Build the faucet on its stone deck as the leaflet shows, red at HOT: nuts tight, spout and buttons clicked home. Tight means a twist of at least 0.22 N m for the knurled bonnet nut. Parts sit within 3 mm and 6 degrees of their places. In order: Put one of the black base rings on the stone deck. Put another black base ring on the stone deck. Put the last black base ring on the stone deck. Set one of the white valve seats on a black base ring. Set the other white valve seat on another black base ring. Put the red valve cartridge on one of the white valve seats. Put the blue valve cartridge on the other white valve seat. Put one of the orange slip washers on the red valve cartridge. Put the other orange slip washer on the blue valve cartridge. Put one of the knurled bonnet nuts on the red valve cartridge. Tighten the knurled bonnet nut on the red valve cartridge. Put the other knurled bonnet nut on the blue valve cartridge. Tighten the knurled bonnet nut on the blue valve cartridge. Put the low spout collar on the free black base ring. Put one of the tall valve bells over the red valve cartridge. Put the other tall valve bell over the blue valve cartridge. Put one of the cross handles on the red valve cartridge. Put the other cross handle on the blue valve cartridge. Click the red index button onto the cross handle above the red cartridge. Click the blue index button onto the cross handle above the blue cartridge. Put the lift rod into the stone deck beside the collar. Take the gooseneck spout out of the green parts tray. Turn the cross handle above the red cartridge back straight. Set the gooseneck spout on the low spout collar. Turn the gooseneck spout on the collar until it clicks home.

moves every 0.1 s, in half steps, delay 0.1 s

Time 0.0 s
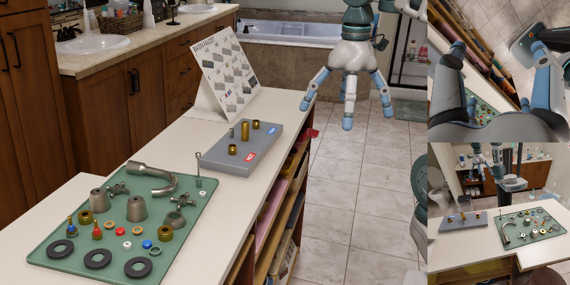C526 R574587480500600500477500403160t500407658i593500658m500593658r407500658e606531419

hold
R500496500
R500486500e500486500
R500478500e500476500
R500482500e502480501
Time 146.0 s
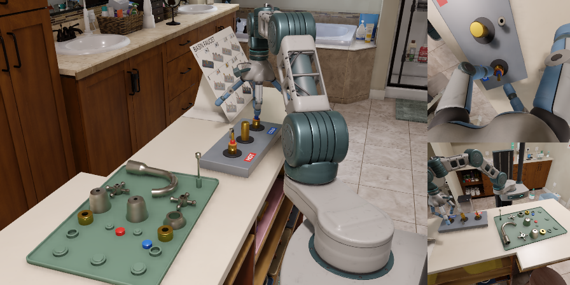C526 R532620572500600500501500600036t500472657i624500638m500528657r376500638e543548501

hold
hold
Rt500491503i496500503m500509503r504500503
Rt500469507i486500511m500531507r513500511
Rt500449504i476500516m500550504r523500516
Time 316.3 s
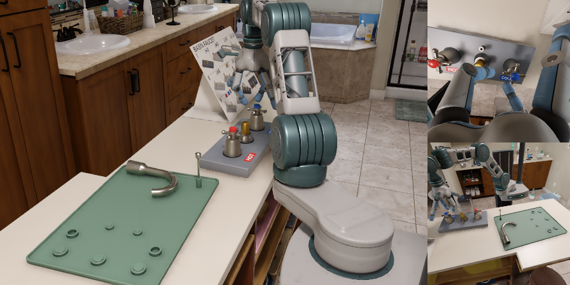C526 R525609560500600500585500552030t500476657i623500639m500524657r378500640e537540489

R444498400498488499500r499500499e479462416
R442500399498486499500
R444500400498486499500
R444500400498486499500
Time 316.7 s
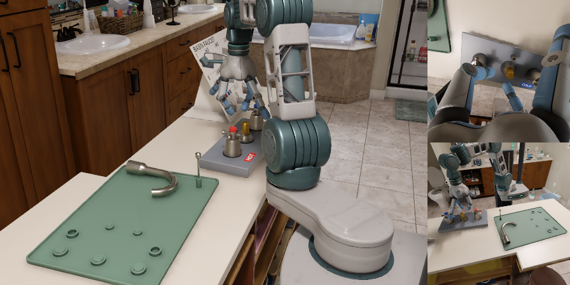C526 R513609538500600501580500560030t500476657i624500638m500525657r376500638e533531469

R443500402498486499500
R443500402497486501500
R443500402497486501500
R444500405498488499500
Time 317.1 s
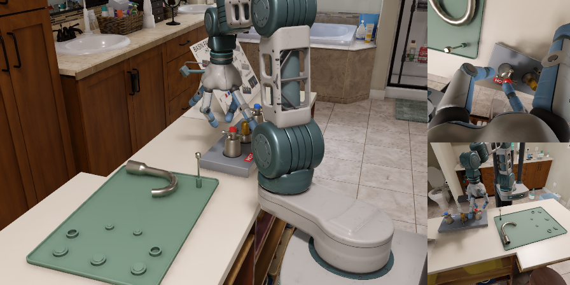C526 R502609517500600501573499568030t500476657i624500638m500525657r376500638e530528452

R447500408498490499500
R456504420498490499500
R466510437498492499500
R476516460
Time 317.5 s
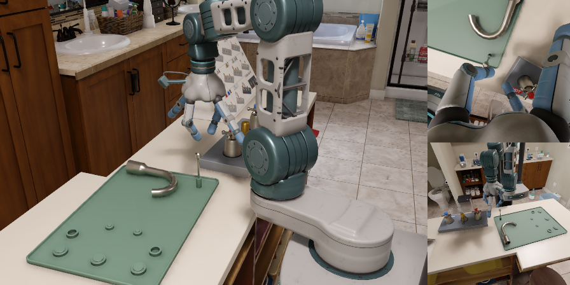C526 R491610498500600501567499574030t500476657i624500638m500525657r376500638e530527439

R486518479499498502500
R496512491
R499504497
hold
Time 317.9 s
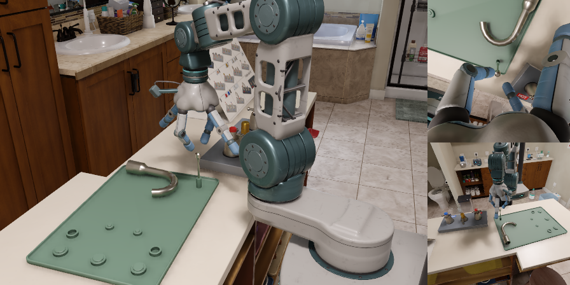C526 R488613492500600500566500575030t500476657i624500638m500525657r376500638e529527436

hold
hold
hold
hold
R503510499
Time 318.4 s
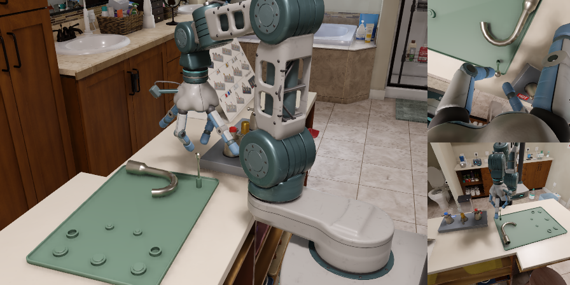C526 R487613492500600500566500575030t500476657i624500638m500525657r376500638e529527436

R506522497
R504530497
R503530499
R501526498
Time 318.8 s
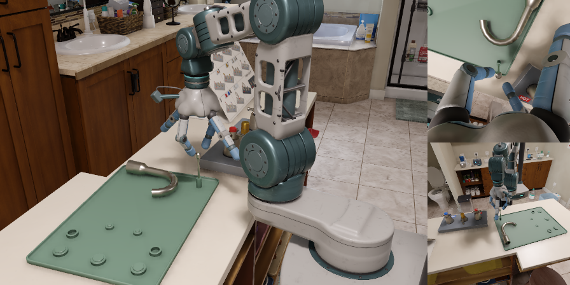C526 R488617491500600500566500575030t500476657i624500638m500525657r376500638e529527437

R500520500
R500510500
hold
hold
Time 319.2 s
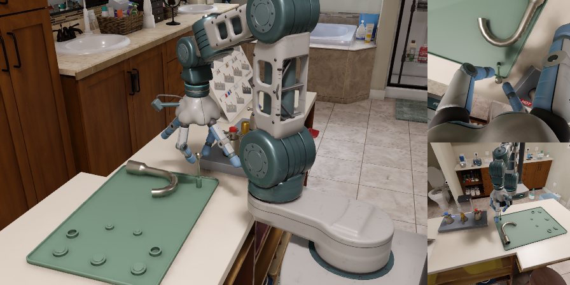C526 R488621491500600500566500575030t500476657i624500638m500525657r376500638e528527438

Rt500506500m500494500
R500500500498500499500t500512500m500488500
Rm500488500
Rt500503499m500494498r501500501
Rt500506497i497500503m500490495r503500503
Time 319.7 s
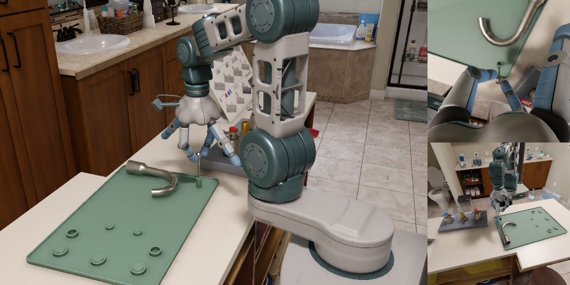C526 R488621491500600499566500575012t500485658i624500638m500516658r376500638e527527438

Rt500509494i493500506m500485491r507500506
Rt500510495i493500506r507500506
Ri493500506r507500506
Ri493500505r507500505
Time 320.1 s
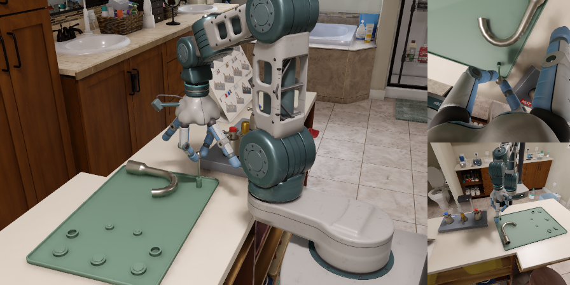C526 R488621491500600499566500575010t500486656i619500643m500515657r381500643e527527438

Ri493500505r507500505
Ri493500505r507500505
R500496500i493500505r507500505
R500484500i493500504r507500504
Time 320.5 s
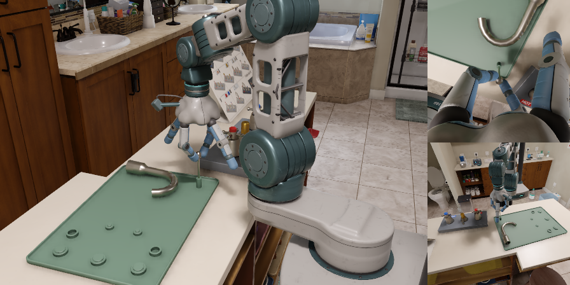C526 R488621491500600499566500575010t500486656i611500649m500515657r389500649e527527438

R500468500i496500502r504500502
R500456500
R500450500i497500502r503500502
R502448501i495500503r505500503
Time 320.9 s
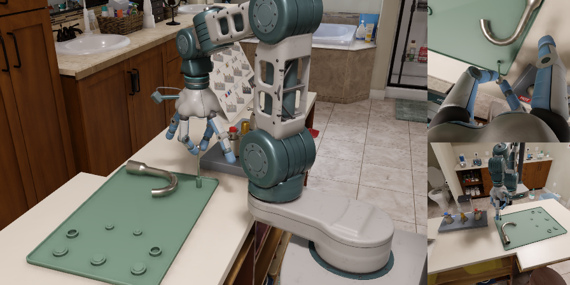C526 R488615491500600500566500575010t500486656i605500652m500515657r395500652e529527436

R503448506
R512448533i499500500r501500501
R522452561
R532462585i499500500r499500499
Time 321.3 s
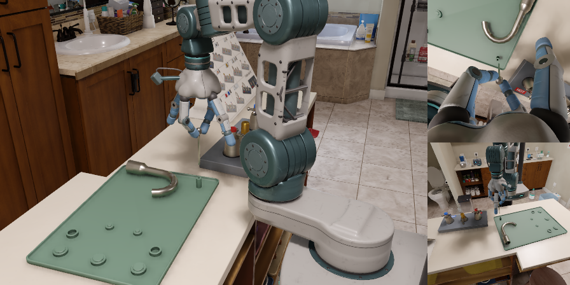C526 R489604494500600500566500575010t500486656i601500655m500515657r399500655e530527436

R539472598i497500501r496500497
R540476603
R541478606i497500501r501500500
R541480606r504500502
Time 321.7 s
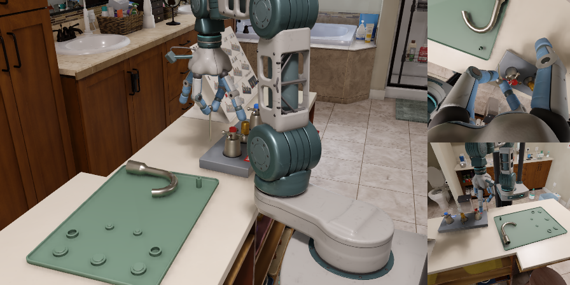C526 R497596514500600499566501575010t500486656i599500655m500515657r396500653e529528450

R540482605
R540484605r505500502
R540490603
R537512592
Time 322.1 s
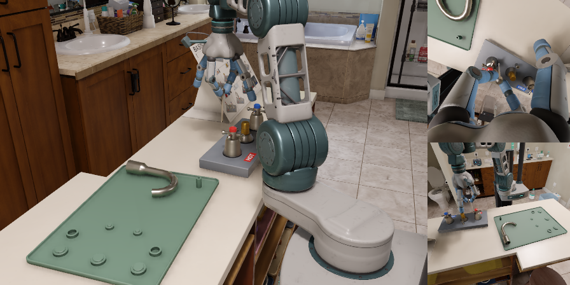C526 R505592536500600499566501575009t500486656i597500656m500515657r400500655e530532469

R529532577
R518546548
R508548523
R501536507
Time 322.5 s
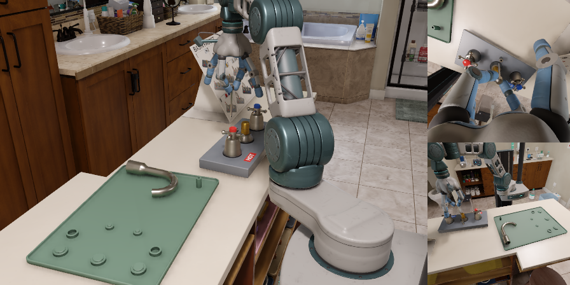C526 R512598553500600499566501575009t500486656i597500656m500515657r402500655e531538484

R499520502
R500508500
hold
hold
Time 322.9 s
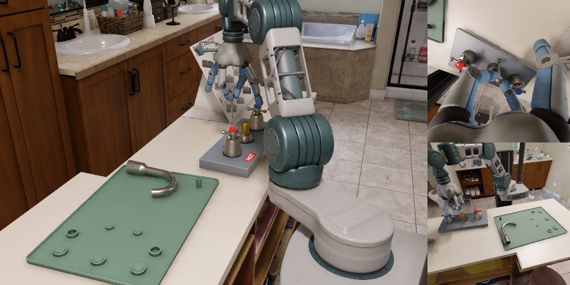C526 R512603554500600499566500575009t500486656i597500656m500515657r402500655e531539485

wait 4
R500502500
R500508500
R500512500
R500512500
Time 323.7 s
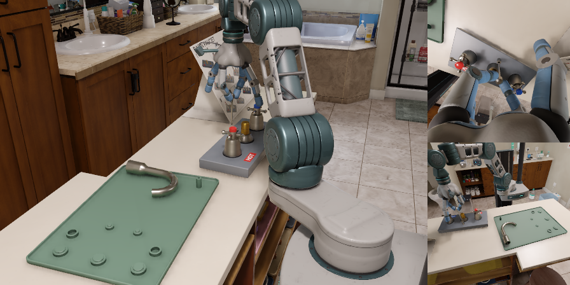C526 R512604554500600499566500575009t500486656i597500656m500515657r402500655e531539484

R498510499
R498510499
R500512500
R500512500
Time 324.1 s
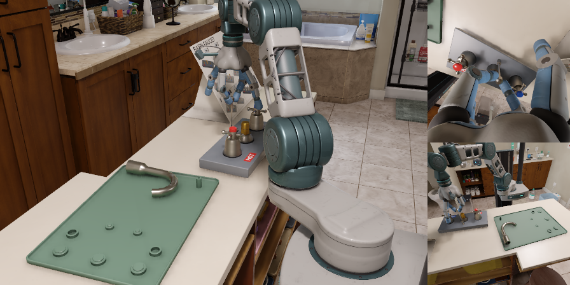C526 R512606554500600499566500575009t500486656i597500656m500515657r402500655e531539484

R500512500
R500510500
R500510500
R500510500
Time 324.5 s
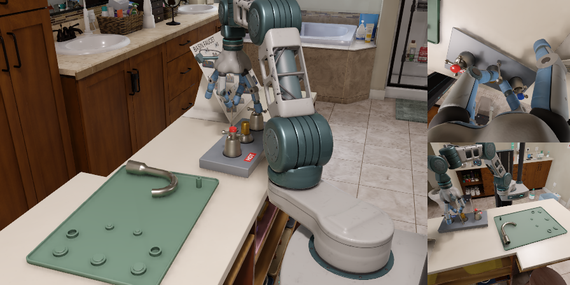C526 R512609554500600499566500575009t500486656i597500656m500515657r402500655e531539485

R498512499
R498512499
R500512500
R500510500
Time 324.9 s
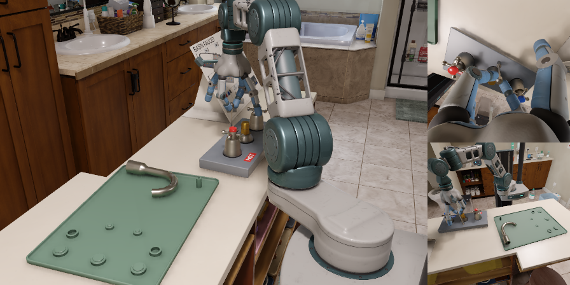C526 R512611554500600499566500575009t500486656i597500656m500514657r402500655e530539485

R500510500
R500510500
hold
hold
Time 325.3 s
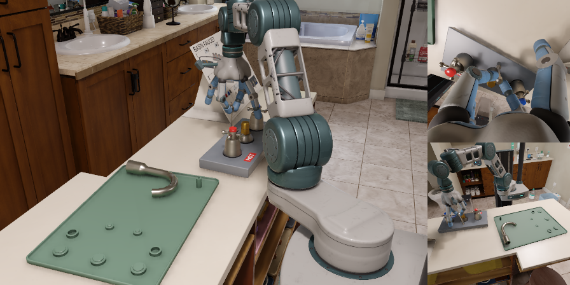C526 R512614554500600499566500575009t500486656i597500656m500514657r402500655e530539485

hold
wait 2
Rt500507497m500488494
Rt500503499m500495498
Rt500499500m500501500
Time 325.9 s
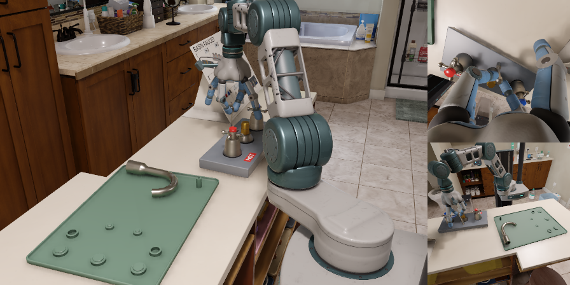C526 R512614554500600499566500575010t500486657i597500656m500515657r402500655e530539485

Rt500497500m500503500
Rt500495500m500505500
Rt500488500i511500494m500511500r489500494
Rt500490500i518500490r485500491
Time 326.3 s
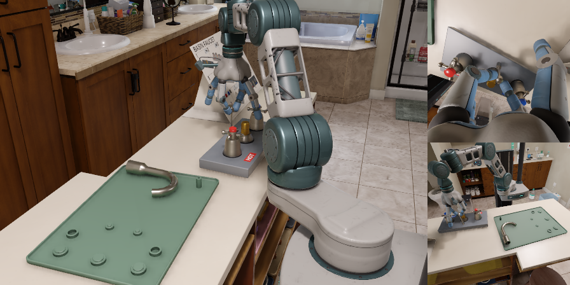C526 R512614554500600499566500575016t500483657i597500656m500517657r402500655e530539485

Rr481500488
Ri513500491r484500489
Ri511500491r488500492
Ri509500492r492500494
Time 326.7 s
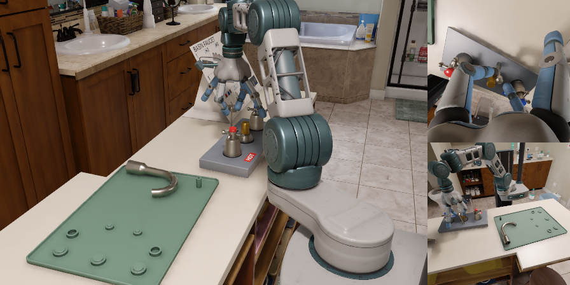C526 R512614554500600499566500575035t500473657i614500646m500527657r384500645e530539485

R501486498
R497470496r498500498
R482460479i502500499
R460462456500498500500
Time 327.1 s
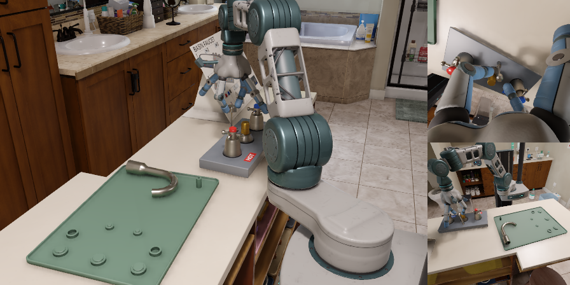C526 R512611554500600500566500575035t500473657i623500639m500527657r377500639e530539484

R440484434500496500500
R430512422500494500500
R429528421500494500500
R428534419500494500500
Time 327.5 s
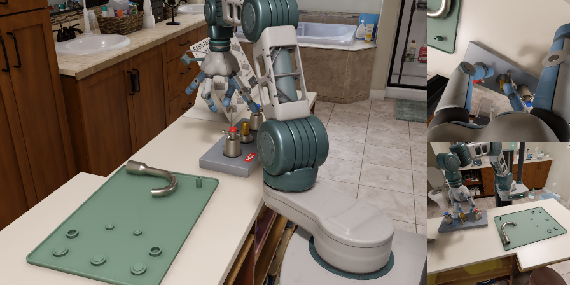C526 R500608541500600500564500577035t500473657i624500638m500527657r376500639e526535474

R428536419500492500500e477488454
R428536419500492500500
R429536421500494500500
R427536420500494500500
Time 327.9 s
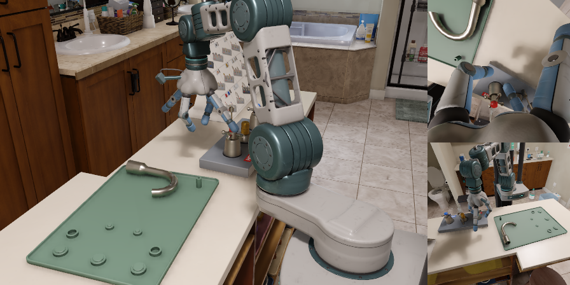C526 R485615524500600501560499580035t500473657i624500638m500527657r376500638e521532463

R431534425499494502500
R441534432499494502500
R454532446
R465532459500496500500
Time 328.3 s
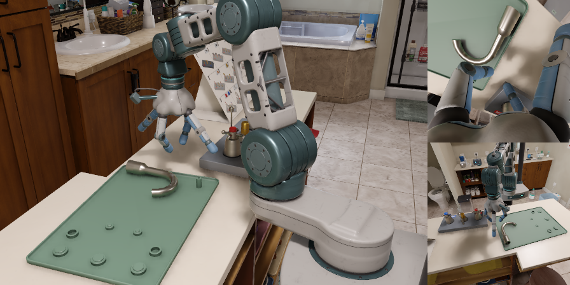C526 R471623508500600500557500582035t500473657i624500638m500527657r376500638e514532456

R478526477
R491518491
R498510499
hold
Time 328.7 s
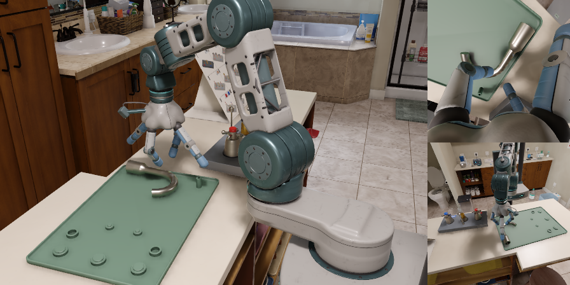C526 R466629502500600501555499583035t500473657i624500638m500527657r376500639e511532454

hold
hold
hold
R501514498508502493500t500504500m500496500
R502528496518502487500
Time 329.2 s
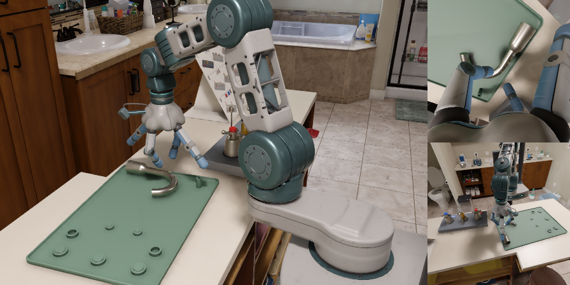C526 R466629502500600500555500583035t500473657i624500638m500527657r376500638e510532454

R501538494521502486500
R502542496517500489500t500502499i499500501m500495498
R503538499t500499500i500500499m500499500
R500528500504500497500t500503499i499500501m500495498r501500500
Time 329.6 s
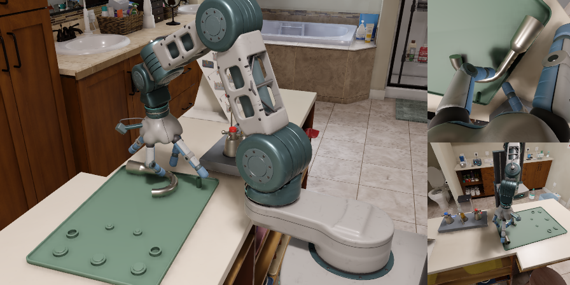C526 R466637501508599512556485582027t500477657i624500638m500523657r376500638e505534452

R501516498t500506498i496500504m500490496r504500503
Rt500509497i493500506m500486494r507500506
Rt500497502i501500499m500504502r498500499
Rm500507503
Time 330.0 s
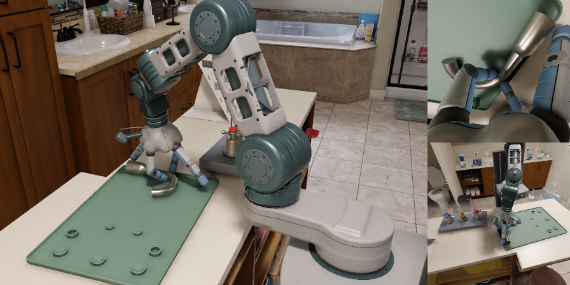C526 R467641501510599514556483581017t500481655i621500641m500517655r380500641e503535452

Rt500499501m500501501
Rt500511495i498500502m500484492r502500501
Rt500520489i493500506m500470482r505500505
Rt500520488m500470480r507500506
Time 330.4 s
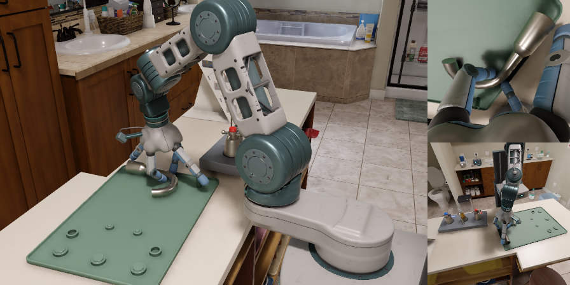C526 R467641501510599514555483581019t500480656i623500639m500518656r377500639e503535452

Rt500519489i493500505m500472482r507500505
Ri493500505r507500505
Ri493500505r507500505
Ri493500505r507500505
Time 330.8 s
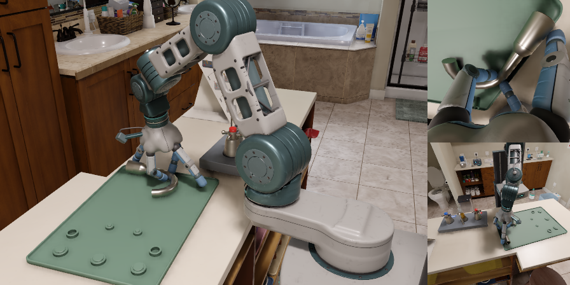C526 R467641501510599514556483581014t500482655i614500646m500515655r385500646e503535452

Ri493500505r507500505
Ri493500504r507500505
Ri494500503r507500504
hold
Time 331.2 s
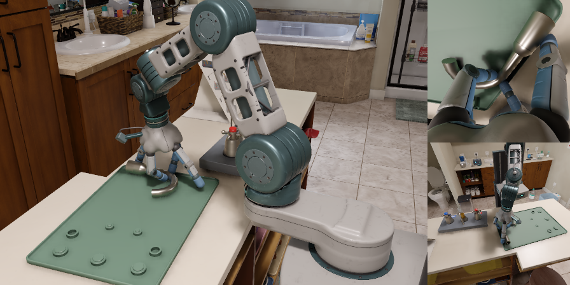C526 R467641501510599514556483581014t500482655i607500652m500515655r393500651e503535452

Ri495500502r501500500
Ri494500503r502500501
Rt500518490r503500502
hold
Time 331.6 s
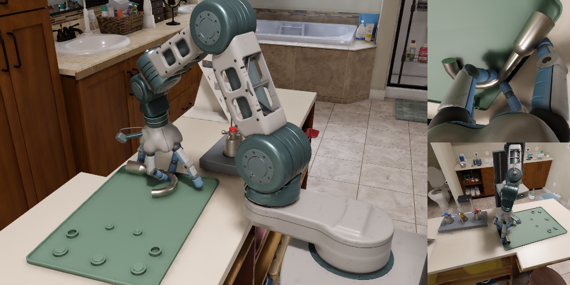C526 R467641501510599514556483581014t500482655i600500654m500515655r397500653e503535452

R500496500
R502482501r501500500
R504464505r499500499
R516446513
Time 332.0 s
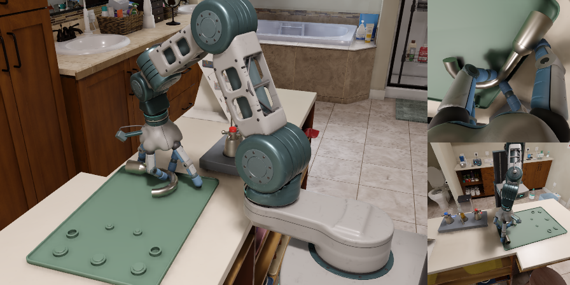C526 R467638501510599514556483581014t500482655i598500656m500515654r399500655e503534452

R526438523498496499500t500519489r502500501
R530444525496482498500
R529456522495468497500
R527464521494462494500
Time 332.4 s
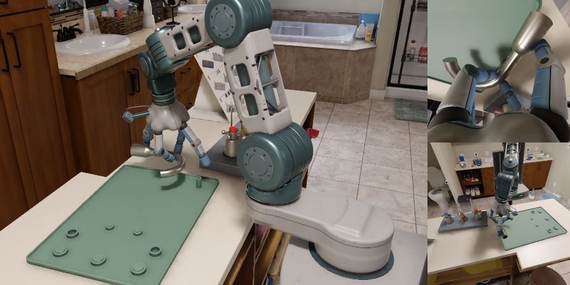C526 R472627506509599514548484586014t500482655i598500656m500515654r400500655e510531450

R527466521494462494500
R527468521495462497500
R525470520495462497500
R525470520495462497500
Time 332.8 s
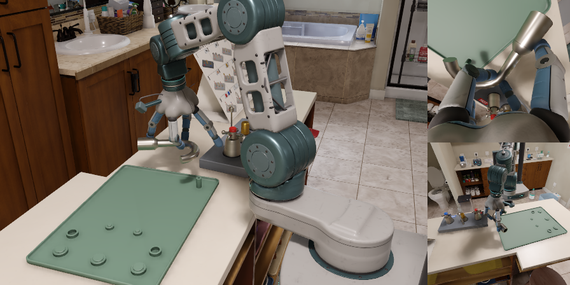C526 R478620510508599513521486597014t500482655i598500656m500515654r400500655e516530451

R524472519496462495500
R525472518496462495500
R525472518495462497500
R524474519493462496500
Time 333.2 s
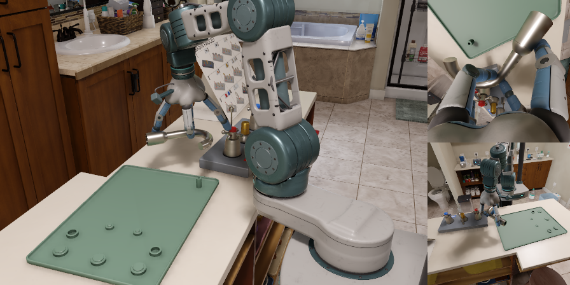C526 R483614514508599512492489599014t500482655i598500656m500515654r400500655e520529453

R522476518495462497500
R519476515498462499500
R520476513502462501500
R520478513507464504500
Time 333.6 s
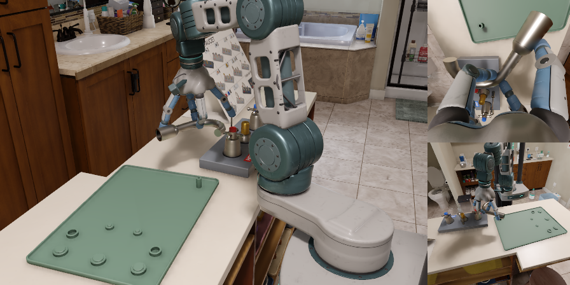C526 R487609518506599511464491593014t500482655i598500656m500515654r400500655e524529454

R519482512514466507500
R518482509519468508500
R518480509520468506500
R517480511520468504500
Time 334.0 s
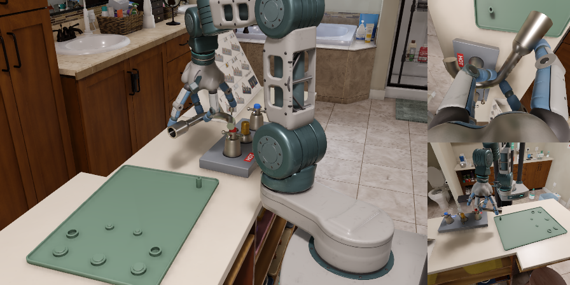C526 R491605521497597523442480579014t500482655i598500656m500515654r400500655e532527449

R517482511520468504500
R518482509521468502500e545502472
R518482509522470501500
R518482509522470501500
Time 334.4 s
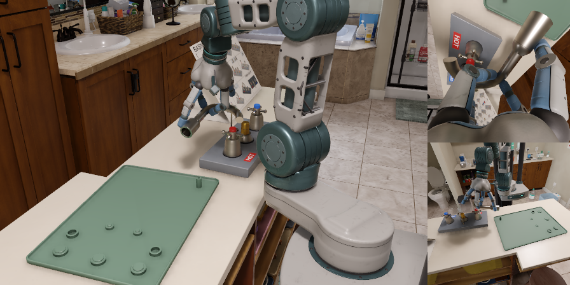C526 R494601524487592536426467558014t500482655i598500656m500515654r400500655e541527443

R516482508523470499500
R516482508524470497500
R517484511525472495500
R517484511526474493500
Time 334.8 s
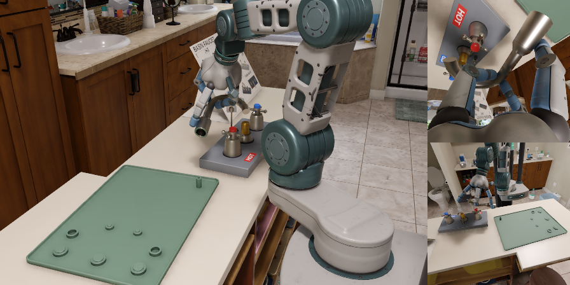C526 R497597526478585548415459533014t500482655i598500656m500515654r400500655e549529436

R518482509526474493500m500474483r501500500
R516482508527474492500
R518482509530476491500
R515484510530476491500r501500500
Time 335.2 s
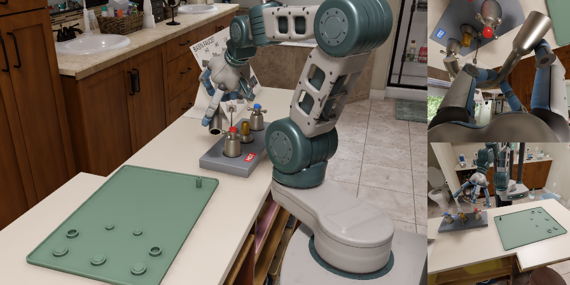C526 R501594529472575560409460508014t500482655i598500656m500515654r402500655e556531430

R517484511528478490500
R517482511529478488500
R518484509530480486500
R512488507522486489500
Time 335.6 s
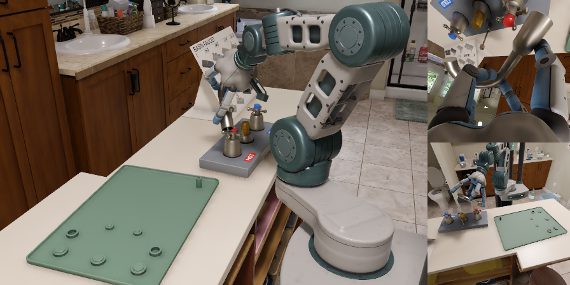C526 R504590532466563570407468484014t500482655i598500656m500515654r402500655e561534426

R509492505513492493500e517506498
R504494505509496496500e543500521
R506496506509496496500e575496551
R507494504509494496500e581492561
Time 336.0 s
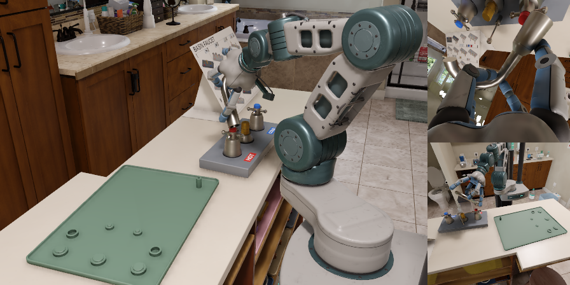C526 R506588533465557574406475475014t500482655i598500656m500515654r402500655e567535426

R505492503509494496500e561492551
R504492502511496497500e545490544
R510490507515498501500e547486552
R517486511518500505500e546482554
